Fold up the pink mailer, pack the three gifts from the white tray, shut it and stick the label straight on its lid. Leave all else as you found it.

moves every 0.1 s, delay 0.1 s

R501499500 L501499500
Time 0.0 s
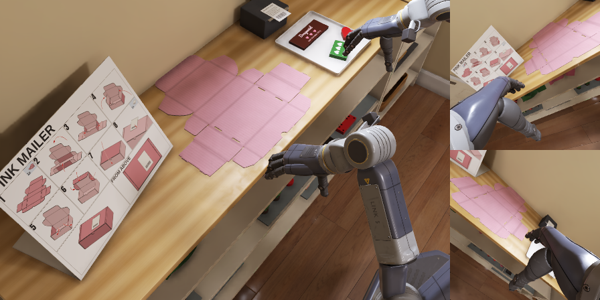C552 R589710487500600500416500555096t515488623i521606624m504606625r487607622l472604602e672696506 L537718399500600500584500445096t515512623i521394624m504394625r487393622l472396602e574714324

B503502499
B513508495
B525515490
R496502499 B536521486
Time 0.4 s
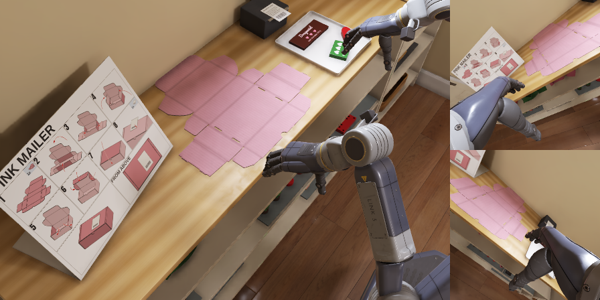C552 R586709489499600500417500556096t515488623i521606624m504606625r487607622l472604602e668695506 L532717401500600500583500444096t515512623i521394624m504394625r487393622l472396602e567714326

B544526483
B548528481
B549529481
B547527482
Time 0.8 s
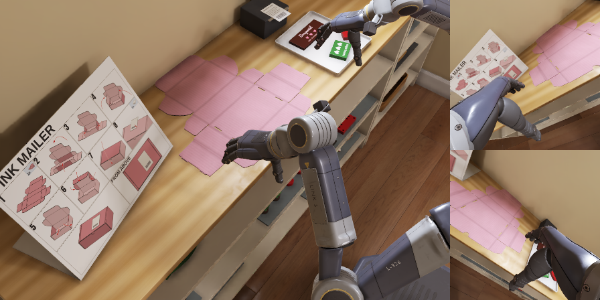C552 R566710495500600500420500560096t515488623i521606624m504606625r487607622l472604602e651696508 L508718411500600500580500440096t515512623i521394624m504394625r487393622l472396602e540714334

B542524484
B533519487
B522513491
B510506496
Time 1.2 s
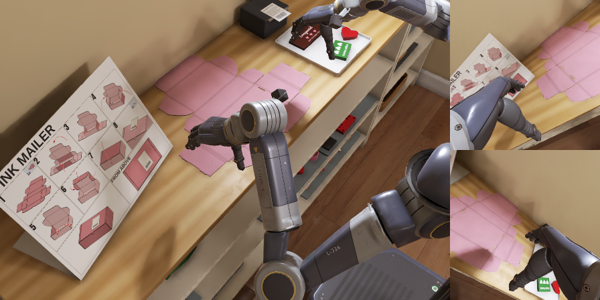C552 R553710501501600500423501564096t515488623i521606624m504606625r487607622l472604602e639696510 L491718419501600500577499436096t515512623i521394624m504394625r487393622l472396602e521714340

hold
L504498499
hold
R498501501
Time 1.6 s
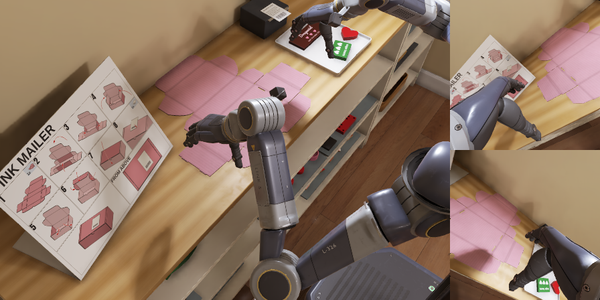C552 R554709501500600500423500564096t515488623i521606624m504606625r487607622l472604602e638696510 L493717418500600500577500436096t515512623i521394624m504394625r487393622l472396602e521714341

hold
hold
hold
hold
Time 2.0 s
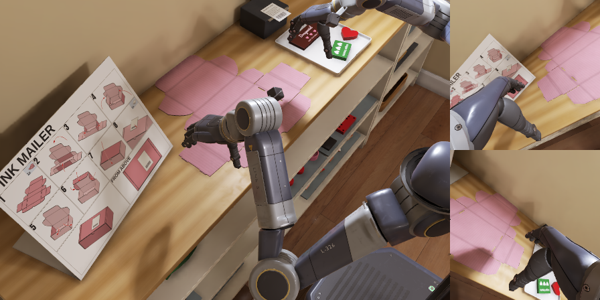C552 R553710501500600500423500564096t515488623i521606624m504606625r487607622l472604602e638696510 L492718419500600500577500436096t515512623i521394624m504394625r487393622l472396602e521714341

hold
hold
Lt511493502i500495498m500498500
Lt543468499i502485493m500490498r499495498l499499499
Lt559437483i504470481m500476494r498486495l496494496
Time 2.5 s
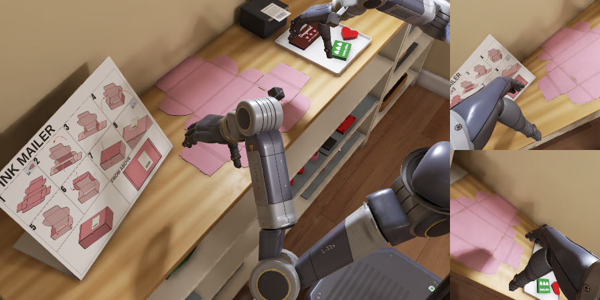C552 R553710501500600500423500564096t515488623i521606624m504606625r487607622l472604602e638696510 L492718419500600500577500436096t523508625i521391623m504392625r487393621l472396602e520714341

Lt543416463i505472479m500462483r497472485l492487490
Lt498416454i504478479m500466480r496471481l491485487
Lt482447469i502488487m500484488l493488488
Lt482476485i501494493m501492492r498491491
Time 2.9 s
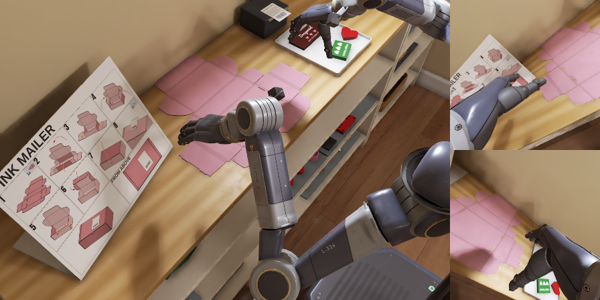C552 R553710501500600500423500564096t515488623i521606624m504606625r487607622l472604602e638696510 L492718419500600500577500436041t571411584i526361602m504351607r483362604l464384593e520714341

Lt490492496r499495495l497496495
Lt494497499i500500499m500497497r500497497l498497496
Rt511507502i500505498m500502500 Li500500499l499497496
Rt543533499i502515493m500510498r500506498l499501499 Lt498499499i500500499
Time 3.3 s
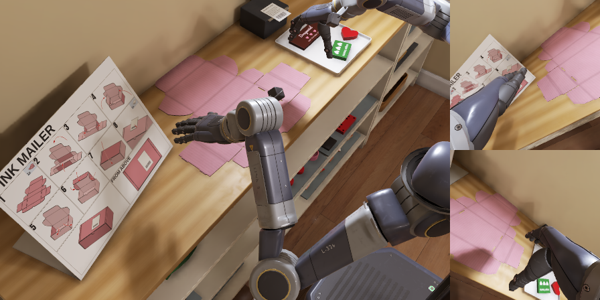C552 R553710501500600500423500564096t515488623i521606624m504606625r487607622l472604602e638696510 L492718419500600500577500436029t556397576i526360601m504346602r482355598l461381590e520714341

Rt559563483i504530481m500524494r498514495l496506496 Li500500499
Rt543584463i505528479m500538483r496527485l492513490 Lt500499499i500496495
Rt499584453i504522479m501533480r496529481l491515487
Rt482553469i502512487m501515488r497520485l493512488
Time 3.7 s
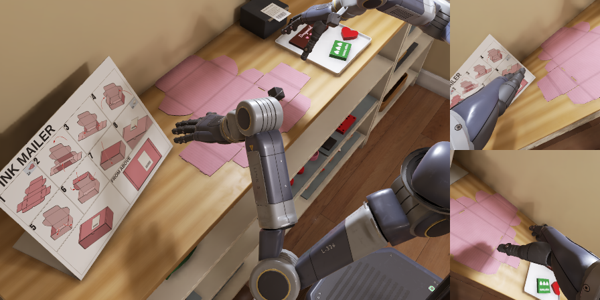C552 R553710501500600500423500564059t580564598i525635606m504640614r485629612l466612597e638696510 L492718419500600500577500436028t556396575i526361602m504346602r483355598l461381590e521714341

Rt481524486i501506493m500508492r499510491 Li501496495
Rt488507497r499504495l497504495 Lt501500500
R501501500t493504499i500500499l498503496 L501500501
R500513506498499497500i500500499l499503496 L499511513497501497500t499500500
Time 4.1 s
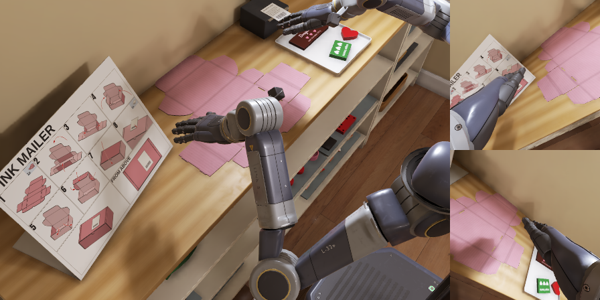C552 R553710501500600500423500564030t557602576i527641600m504653602r482644598l461619591e638696510 L492718419500600500577500436029t557396574i526359601m504346602r483355598l461381590e520714341

R498528515495498494500t499501500i500500499 L497525528493503493500t497499500
R497537521494497492500t500500499i500500499 L495532537492504491500
R497539522494497492500t501500499i500504495 L495534538492503490500t499499500
R497538519494497493500t497501499e500508497 L496535530493502492500t501500500
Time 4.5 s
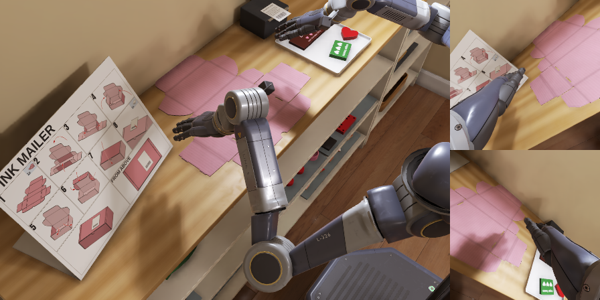C552 R553722508510599493421512561027t557603575i526638604m504653602r482645597l461619590e639701509 L490729431511599490574485434028t554396575i527359601m504346602r483355598l461381590e517712354

R497537517495497494500t495502500 L497536520495502495500
R497534513497498495500t501500500i501504495 L497537511t501500500e505508508
R497533508498499497500t502499500 L498537505t502501500e508512500
R497532505 L499525500t499500500
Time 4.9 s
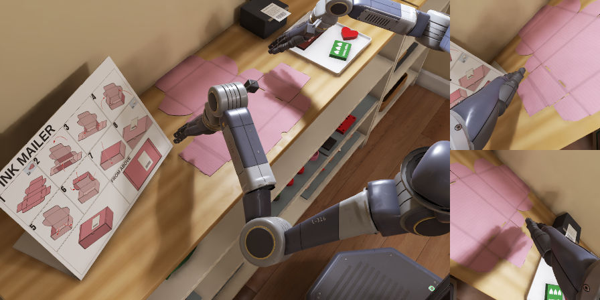C552 R551739514520597486421524556027t555604574i526640601m504653602r482645597l461619590e638705507 L489745439518597483571475434029t556396574i527359601m504346602r483355598l461381589e519715358

R498532503 L500509499l499497497
R499525502 L501504499t499500500
R500517500 L501509499500500500500
R500513499 L501513499l499498497
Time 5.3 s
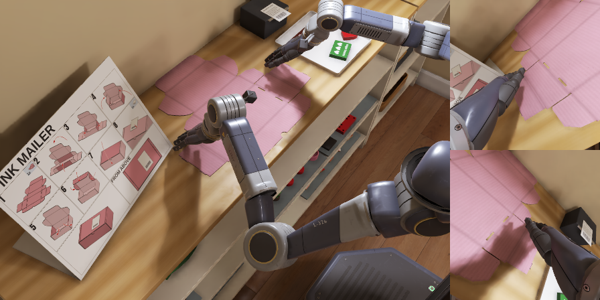C552 R550751516520597486421524556028t555604574i527640601m504653602r482645597l461619590e638710504 L489751439518597483571476434029t555396574i527359601m504346602r483355598l460379587e520718358

R500512499 L500512500
R501508499 L501508499l500498497
Lm500501501
hold
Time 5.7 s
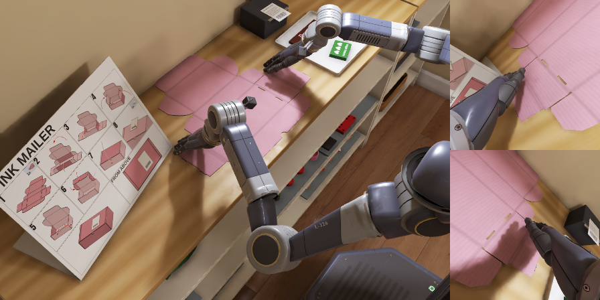C552 R550755516519597487421523556029t555604574i527641601m504655600r482645597l461619590e639712503 L489755439517597484571477433030t555396574i527359600m504345600r483355598l460379588e522719357

Rl499503497 L500502500
Rm500497503
R506500496 L504500497m501503502
R512498492l499502497e508500502 L509498493m501503503
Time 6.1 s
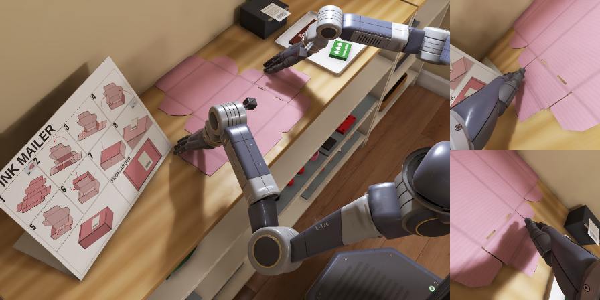C552 R550755516518597487421523557029t555604574i527641601m504655600r482645597l460621587e640712503 L489755439516597484571477433030t555396574i527359600m504345600r483355598l461379587e522720357

R519498485m500497504e515503501 L517497487
R526498479e520507497 L525498481
R528499477l500503496 L528499477m500503503
R527499478i500503496m501497503l500503496 L527500478
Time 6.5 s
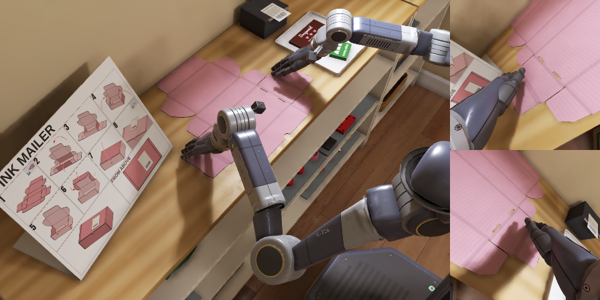C552 R559755509519597487421523557028t555604574i527641600m504653602r482645597l460621588e649715502 L497754433517597484571477433029t555396574i527359600m505346601r483355598l461378587e526724350

R525500480 L525500480m500502503e511510484
R522500482 L522500482m500503503e510508486
R521500483 L521500483m500502503e512508488
R521500483 L521500483m500501502e513508489
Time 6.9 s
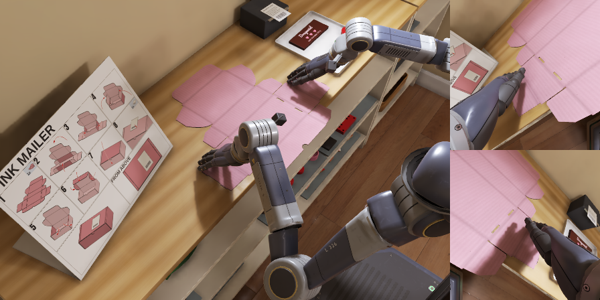C552 R569754500519597486421523557028t555604574i526641600m505653602r482645597l461622587e657720499 L507754424517597484571477434028t555396574i527359600m505348603r483355598l461378587e532729343

R518500485 L518500486e511507491
R513500489m500499502 L513500489m500501501e508505494
R507500494m499499502 L507500494e504502497
L503500498m499501500
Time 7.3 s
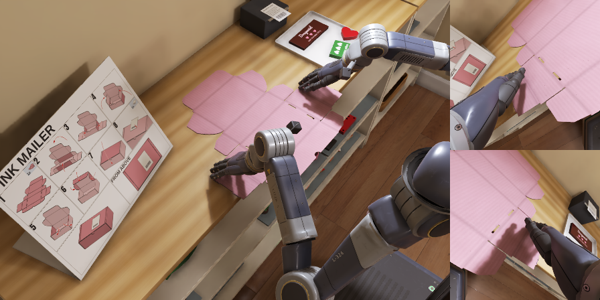C552 R576754495519597486421523557028t555604574i526641600m505653602r482645597l461622587e662722496 L514754419517597484571477434029t555396574i527359600m505346602r483355598l461378587e536732340

R500493500m499499501 L502491501500501500500
R499485501 L503481503501501501500m500502502
R498479502 L515486504504503505500m501500500
R498479502500499500500m500501499 L530500505507506508500
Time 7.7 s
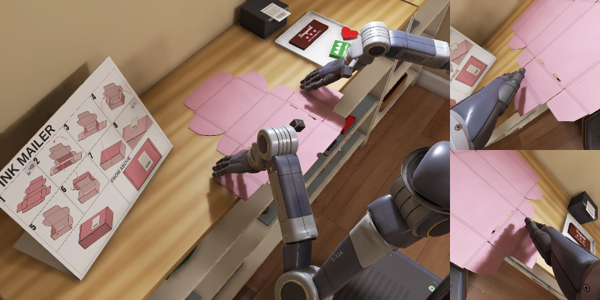C552 R575750495520597486421524556028t555604574i526641600m504652603r482645597l461622587e660719498 L515750420515598485570479432028t555396574i527359600m504348603r483355598l461378587e536731341

R497489509501495504500e502493505 L539508506509508510500m500499499e533520487
R494501519502490508500 L540510507510508511500e537519484
R493507524503487510500 L538510508510508510500e536513481
R491508524503486511500 L537510510510508510500e526504478
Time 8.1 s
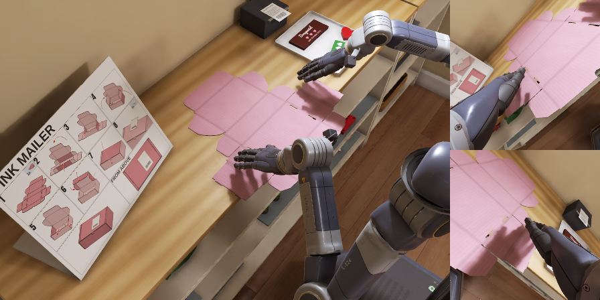C552 R573747501513599490414517548029t555604574i526641600m504653602r482645597l461622587e664718498 L530753423499600498564499423029t555396574i527359600m504347602r483355598l461378587e551739333

R490508524503486512500 L537510510510508510500
R490507524503487512500 L537511510509508510500l499498497
R489506523503487511500 L537513510508507508500
R488506523503486511500 L535515512507505506500e487494501
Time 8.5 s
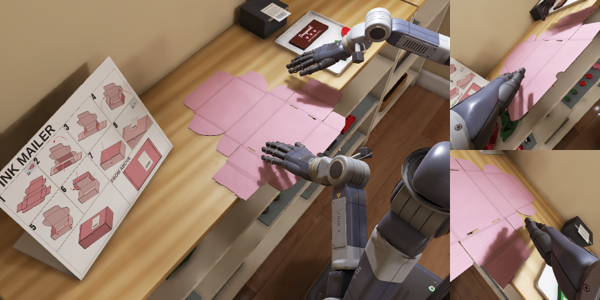C552 R568751512498600495404499529029t555604574i526641600m504653602r482645597l461622587e668721495 L546758429484598513553520418029t555396574i527359600m504347602r483355598l460378587e553736326

R488507523503486511500 L533516513506502505500e482497512
R488506523503487511500 L531516513505501503500e484501520
R486506522503487511500 L520511508503501502500e491502515
R485506521503486511500 L507504502501500501500e497501506
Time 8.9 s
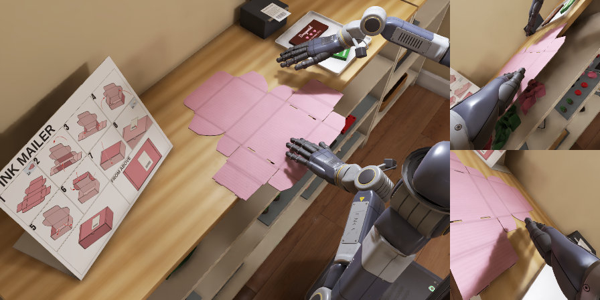C552 R562754523483598497402483509029t555604574i526641600m504653602r482645597l461622587e665722495 L559764435478595522549530418029t555396574i527359600m504347602r483355598l460378587e547736332

R483508520503485510500 Le499500501
R481511520503484508500
R478516518502484506500
R476520516501485504500l499501498
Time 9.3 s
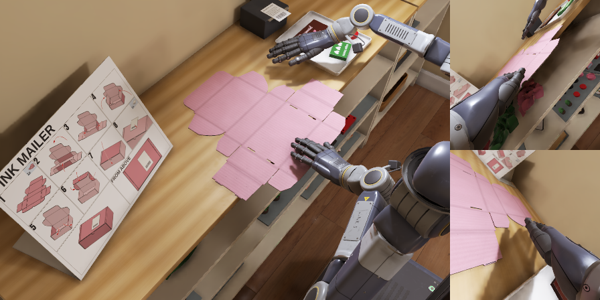C552 R553758532470595494406470485029t555604574i526641600m504653602r482645597l461622586e652720498 L560765435478595523549531418029t555396574i527359600m504347602r483355598l460378587e547736332

R481516511500489502500l499502497
R492507504501495501500l499502498
R500501500501499500500l500503497 L501499499
R502499499
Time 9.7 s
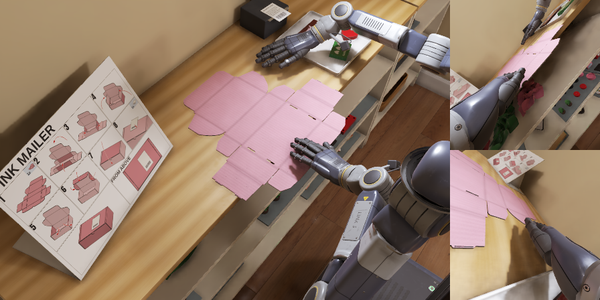C552 R546764536469594490410467473029t555604574i526641600m504653602r482645597l460623586e642717500 L559765435478595522549531418029t555396574i527359600m504347602r483355598l460378587e547736332

Rl500501498
hold
L501501499
Rl500501498 L504505500e495499504
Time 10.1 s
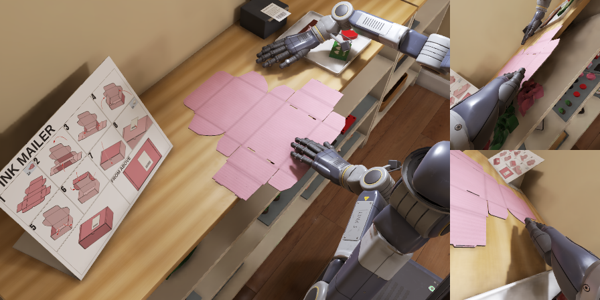C552 R546764536469595490409467473029t555604574i526641600m504653602r482645597l460622586e642717500 L560765435478595522549531418029t555396574i527359600m504347602r483355598l460378587e547736332

L506510501e490498508
Ri500500499 L504511501e490497507
Rl499502497 L501510500i500500499e491497505
Ri500500499 L500510499i500498498e491496504
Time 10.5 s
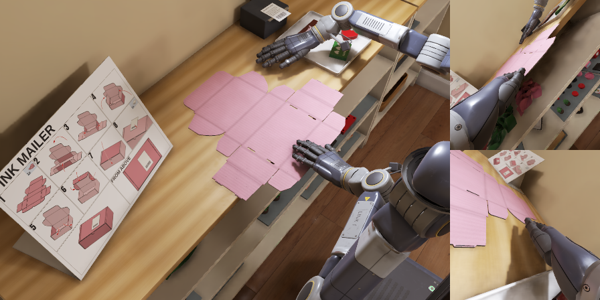C552 R546764536469595491409467473028t555604574i526640601m504653602r482645597l461622587e642717500 L561768436478595523549531418029t555396574i526358599m504347602r483355598l460378586e543735335

Ri501504495 L500509499l500498498e493497503
L501505500i501497496e496498502
Li501497496e499500501
L500501499m500502503l500498498
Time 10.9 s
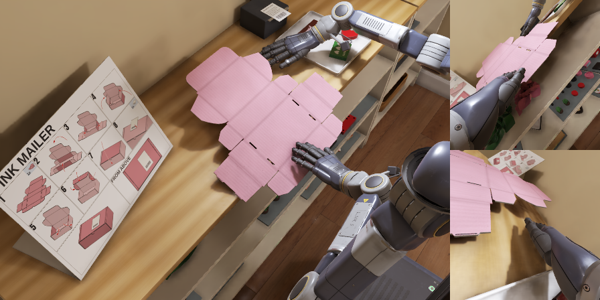C552 R546764536469595491409467473028t555604574i527640601m504653602r482645597l460622587e642717500 L561771436477595523548532418031t555396574i527357598m504345599r483355597l460376585e541734337

Ri500503496 L500501499i500498498m501503504
R499500498 Li500498497
R491503492500499501500
R482506485499498502500 Li500501500m501503504
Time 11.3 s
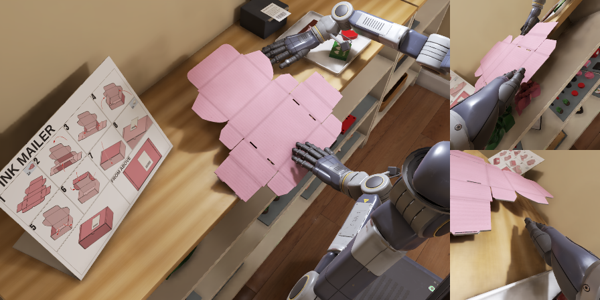C552 R546764536469594491409467473028t555604574i526640601m504653602r482645597l460622587e641718500 L561771436477595523549532419031t555396574i527355595m504345600r483355597l460376584e541734336

R478507482499497503500 Li500502502
R478506481500498503500 Lm501504505
R479504481500499503500e489503496 Lm501504505
R479503479499499503500e490503496 L501499499m501505505
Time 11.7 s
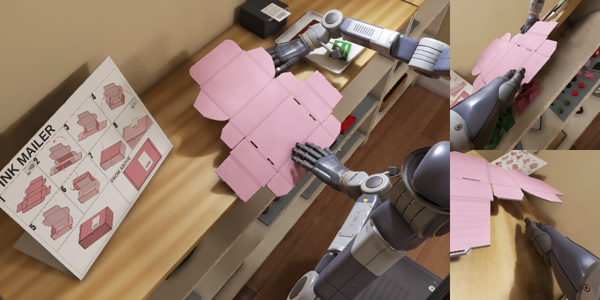C552 R536767528465593488412463470028t555604574i526640601m504653602r482645597l460622587e635719498 L561771436477595523549532419030t555396574i527357597m504346601r483355597l460376584e541734336

R480502479499500503500e491504495 L501489499m501506505
R482502480499500503500 L500480499500501499500
R489500488 L492479500500505499500m500499499
L482484502501509498500m499497497
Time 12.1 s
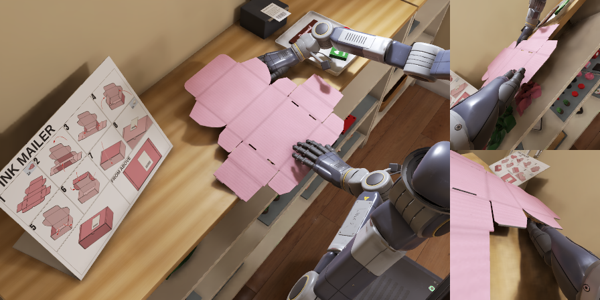C552 R527768520462591487414459470028t555604574i526640601m504653602r482645597l460622587e632721495 L561766436479595524547531418027t555396574i527357597m505351606r483355597l460376584e539732336

L475489504502513498500m499496496
R501499499 L470493506502516498500
L467496507502517497500
L469498507502515497500
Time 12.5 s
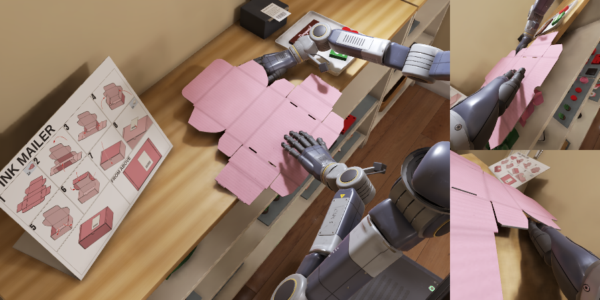C552 R527768519461591487414459470028t555604574i526640601m504653602r482645597l460622587e632721495 L549762438487595529530531410030t555396574i527357597m504347602r483355597l460376584e526715328

L476506506502511498500
L485515505501506499500
L494517502501502500500
R501499499 L499516500
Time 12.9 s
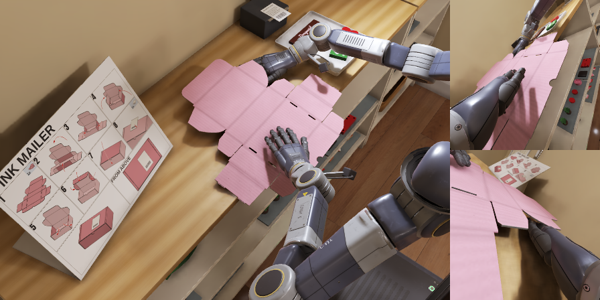C552 R527768519461591487414459470028t555604574i526640601m504653602r482645597l460622587e632721495 L540766441494595532518532407030t555396574i527357597m504347602r483355597l460376584e522709328

L500515498500500500500r500500499
R500496499i500503495 L501515498
R497483496500499501500i500504495 L500512498r500503503
R494468492499496502500i501504494 Lr500504506l499500500
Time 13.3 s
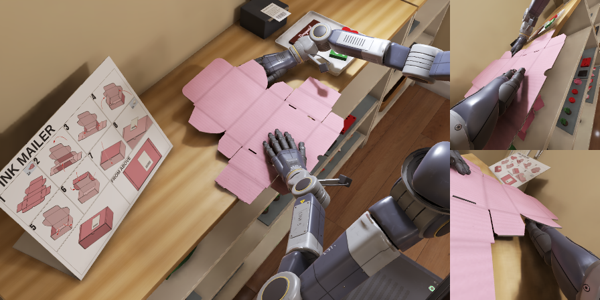C552 R527767519461591487414459470028t555604574i526641601m504653602r482645597l460622587e632721496 L540770441493594535517535408033t555396574i527354594m504342596r482351592l460376584e526713326

R495463486499492501500t502500500i501504494 Li500502503r501505507
R497465480500490500500i500501498 Lm502505507l500502502
R499472473500488499500t500501498i500500499l500501498 Li500504505m502506508r501508510l500502502
R501477469501487499500t501501498l500502498 Lm502507509r501509511l500501501
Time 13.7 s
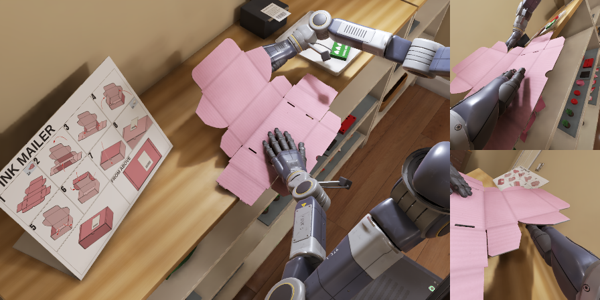C552 R525753512462591482419458460029t555603576i526641600m504653602r482645597l460622586e631717498 L540770441492593536517537409034t555396574i527354594m503341595r482350591l460375583e527714325

R503482466501488498500i500500499l500502497e500493505 Lm502508510r501510511l500503503
R506487465502490497500i500503496 Li500504505m502509511r501509510
R511492466503492496500t502500499 Li499504505m501509510r500508509l500501501
R515497465504494495500t502499500
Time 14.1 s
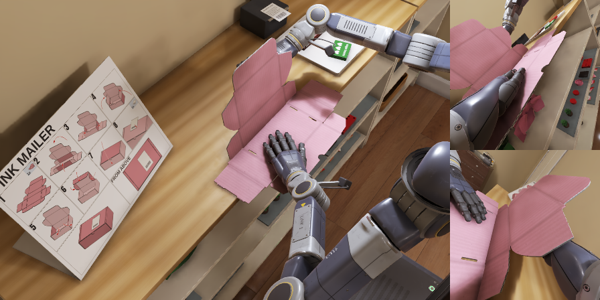C552 R527746497469592478425462446027t556604574i526639602m504653602r482645597l461622587e633716500 L540770441493593536517537408031t555396574i528355596m505345600r483355597l460378586e527714325

R517504466505498494500t503499500i501504495 Li499503503m500509509r500507507
R517511468505501494500t503499500e517506500
R515522477504503495500t503499500e516508497 Li499503503m500509509
R512529488503504496500t503498501e513511493 Li499504504
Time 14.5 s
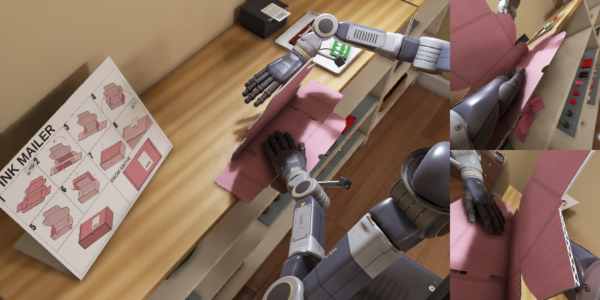C552 R534749484478596483423472442027t555605573i527641600m504653602r482645597l461622587e640719499 L540770441493593536517537408030t555396574i527356596m505346601r483355598l460377585e526714325

R507527494501503498500t504498501e509512492
R504521497500501501500t503498502 Lr500506506
R503518498500500502500 Li499503504
R503517497500499502500t502498502
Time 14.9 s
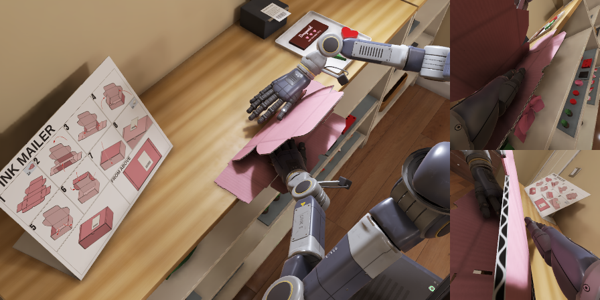C552 R537760481478596485420473446028t556605573i527641600m504653602r482645597l461622587e643724495 L540770441493593536517537408030t555396574i527357597m504346601r482356598l460377585e526714326

R504518496t502497503 Lm500509509
R505521495t503497503 L500508497
R507522494t506494506
R507523494503499499500t505494507 Li499503503
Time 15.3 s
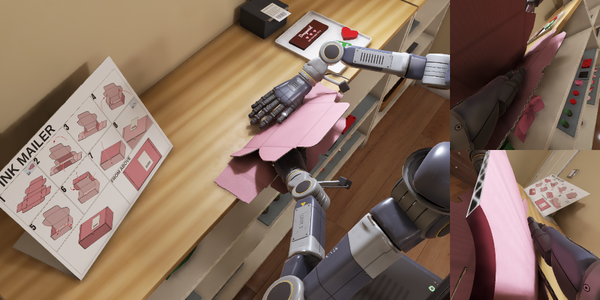C552 R538764480476595482421470447025t551607570i527641600m504653602r482645597l461622587e644727493 L540770441493593536517537408030t555396574i527357597m504346601r482356598l460377585e526714326

R507523494t506494507 Lm501509510r500505506
hold
R505522495t509493507
Rt511492507 Lm501509509r500505505
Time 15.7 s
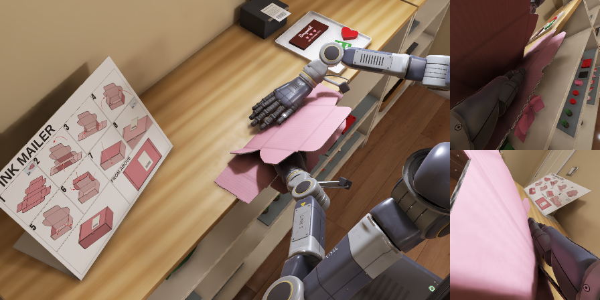C552 R539764479478595479420470448025t549608571i527641600m504653602r482645597l461622587e644727493 L540770441493593536517537408031t555396574i527356596m504346601r482355598l460377585e526714326

Rt512491508 Lm501510510
Rt513490508 Li499504504
R505522496t514489509 Lr501505505
Rt516488509
Rt515487510
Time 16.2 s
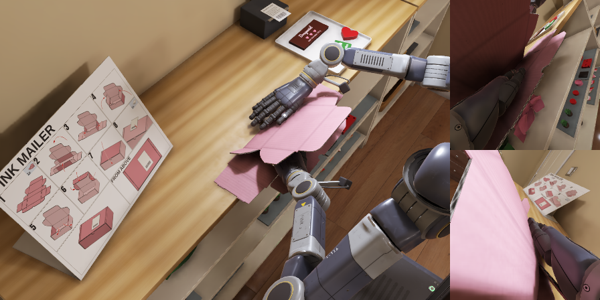C552 R539764479478595479420470449025t549607572i527641600m504653602r482645597l461622586e644727493 L540770441493593536517537408030t555396574i527357597m504346601r482355598l460377585e526714326

Rt516487510 Lm501510510
Rt517486510l499501498 Li499504505
Rt517485511l499502497 Lm501511510
Rt518484511l499502498
Rt518483512
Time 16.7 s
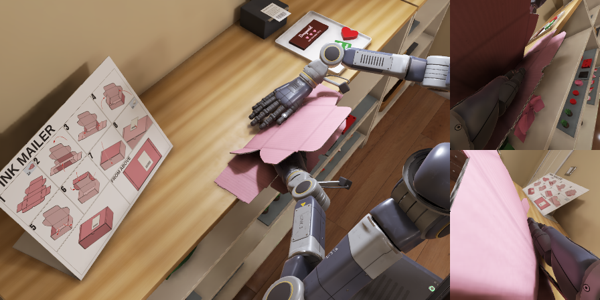C552 R538765479477595478419469450025t550607572i527641600m504653602r482645597l460622587e644727492 L540770441493593536517537408030t555396574i527356597m505346601r482355598l460377585e526714326

Rt519483512 Li499504504m500511511
Rt518482513l500501499 Lm500512512
Rt519481513 Lr500504505
Rt519481513i500500499 Lm501511511
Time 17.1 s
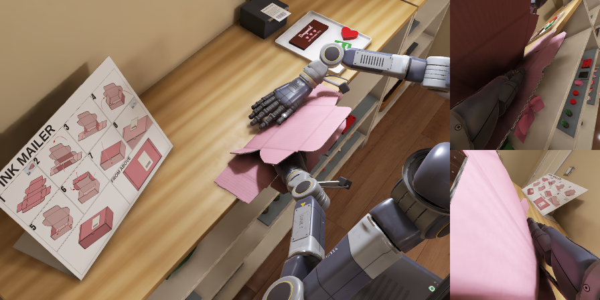C552 R538765479477595478419469450026t551607572i527641600m504653602r482645597l460624584e645728492 L540770441493593536517537408030t555396574i527357597m504347601r482356598l460377585e526714326

Rt520480513
Rt521480512i500500499 Lr500504504
Ri500504495 Lr500503504
Rt522479512
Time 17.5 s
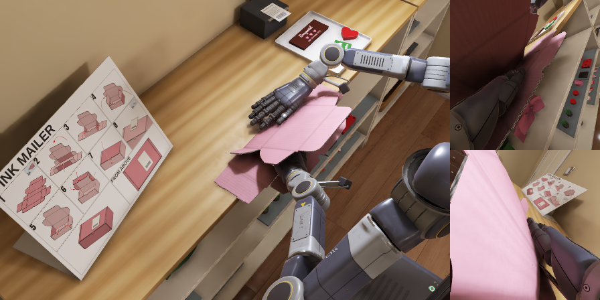C552 R538765479477595477419468451024t551607572i526638603m504653602r482645597l460624584e645728492 L540770441493593536517537408030t555396574i527357597m505346601r482355598l460377585e526714326

Rt522478513 Lm500511512r500503503
Rt523478513 Lr500504504
Rt523477513 Lr500504504
Li499503504m500512512r500503503
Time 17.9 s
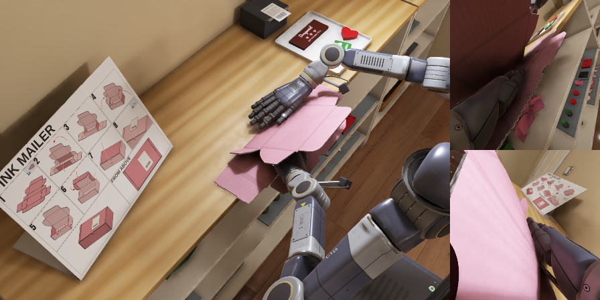C552 R538765479476594477419468451026t552606572i526640601m504653602r482645597l460624584e645728492 L540770441493593536517537409030t555396574i527357597m504347602r482356599l460377585e527714325

Rt523477513 Lm500513512r500502502
Rt522476514
Rt522476514 Li499502502r500502501
Li499503503m500510509r500502501
Lr500502500
